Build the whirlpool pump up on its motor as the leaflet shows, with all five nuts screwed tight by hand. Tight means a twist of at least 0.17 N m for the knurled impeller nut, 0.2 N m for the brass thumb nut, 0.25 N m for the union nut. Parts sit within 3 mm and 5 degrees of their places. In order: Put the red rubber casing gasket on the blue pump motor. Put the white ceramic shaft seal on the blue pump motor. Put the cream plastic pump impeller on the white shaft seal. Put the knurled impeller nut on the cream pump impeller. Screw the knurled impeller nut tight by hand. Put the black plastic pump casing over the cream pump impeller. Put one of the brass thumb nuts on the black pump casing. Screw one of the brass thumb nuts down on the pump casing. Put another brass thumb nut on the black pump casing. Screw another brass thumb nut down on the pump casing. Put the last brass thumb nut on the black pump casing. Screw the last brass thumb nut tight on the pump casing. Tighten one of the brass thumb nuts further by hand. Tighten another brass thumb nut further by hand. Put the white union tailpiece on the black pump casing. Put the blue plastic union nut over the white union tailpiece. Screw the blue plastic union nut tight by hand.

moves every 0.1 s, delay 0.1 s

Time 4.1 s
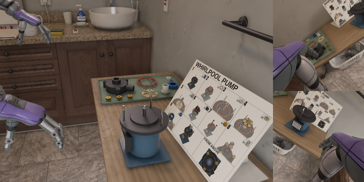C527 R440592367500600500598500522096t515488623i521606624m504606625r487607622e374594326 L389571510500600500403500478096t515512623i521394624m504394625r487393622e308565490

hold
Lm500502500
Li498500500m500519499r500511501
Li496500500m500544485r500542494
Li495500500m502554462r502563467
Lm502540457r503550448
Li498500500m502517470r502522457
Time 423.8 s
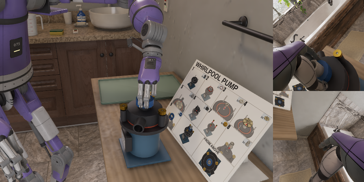C527 R429592351500600500589500455096t515488623i521606624m504606625r487607622e354587389 L508594424500600500513500599053t515488624i524420625m506420625r490457556e492521514

Lt500497500i500502500m500503500
L501500500500499500500t500501500i499500500m500500501
L501500500500492500500t500501500i500499500m500499500
L501500500500482500500t500502500i500498500m500499500e500479499
L500500500500476500500t500502500i500498500m500498499
L499500500500474500500t500504500i499497500m500497500e499471493
L499501501500474500500t500502500m500496500r500501501e499483495
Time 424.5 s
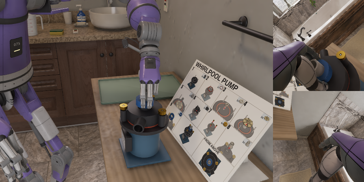C527 R429592351500600500589500455096t515488623i521606624m504606625r487607622e354586389 L509594424500600500492500600057t515490625i524418625m506418626r490457556e492514514

L499500500500472500500i500498500r500501505
L500499500500471500500r500502506
L500500499500470500500r500502506
L501499500500466500500r500501505
L501499499500455500500e501512483
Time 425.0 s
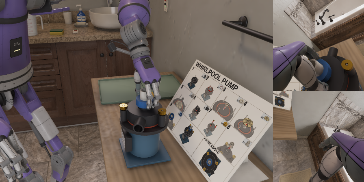C527 R429592351500600500589500455096t515488623i521606624m504606625r487607622e354586389 L508594425500600501446499584063t515492625i524415625m506415626r490460562e492513513

L501500499500446500500t500499500
L500500499500442499500r500500501e498510459
L500500500500442499500
L500500500501441499500e491511451
L499501500501441500500
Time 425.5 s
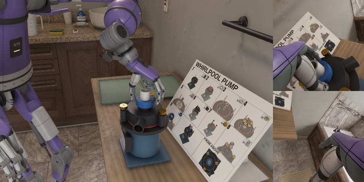C527 R429592351500600500589500455096t515488623i521606624m504606625r487607622e354587389 L509594425500600499400500509062t515492625i524415625m506414626r490460566e491519498

L499500500501441500500e485515453
L498501500501441501500
L499500500501441501500
L498501500501450501500t500501500i500505500m500505500
L498501500501471500500
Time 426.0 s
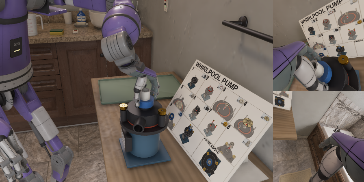C527 R429592351500600500589500455096t515488623i521606624m504606625r487607622e354587389 L509594425500600500441500419062t515492625i524415625m506414626r490460566e484527476

Li500505500m500505500
Lt500499500i500501500m500501500
L501500500500508500500t501490500i499504500m500504499r500500499e503494505
L501500500500527500500t501479498i499509499m500508498r500500497
L501500500499543500500t502470495i499514498m500513497
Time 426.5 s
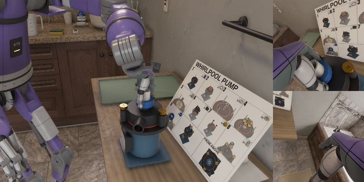C527 R429592351500600500589500455096t515488623i521606624m504606625r487607622e354587389 L508594425500600500460500408055t515490625i524420625m506420625r490460566e481529471

L500500500499550500500t502473495i499514498m500513497r500500497e517484534
L500500500500552500500t501472495i499516498m500515497r500500497
L500500500500552500500t501475495i499514498m500513497
L500500500500552500500t500477496i499513498m501511497r500500497e512484541
L500500500500552501500t500480497i498511499m501510498r500499497
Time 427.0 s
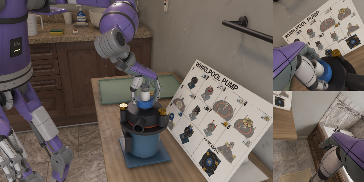C527 R429592351500600500589500455096t515488623i521606624m504606625r487607622e354586389 L508594425500600500405500468051t516488625i524422625m505422625r490460561e489522488

L500500500500552501500t500482498i498510499m500509498e507487542
L500500500500552501500t499483498m500508498r500499498
L500500500499552500500t499484498i499509499r500499498e503491538
L500500501499552501500t499485498
L499500501500547501500r500499499e499486519
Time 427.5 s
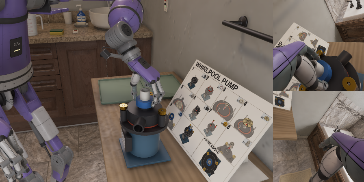C527 R429592351500600500589500455096t515488623i521606624m504606625r487607622e354587389 L508594424500600501417500556052t516488625i524421626m506422625r490458557e492516508

L500500500500538501500r500499499e498481505
L500500500500528501500t498485498i499511498e498480496
L499500501500524501500m501509498
L500500500500523500500t494484498
L499500500500524500500i499512499m501509498
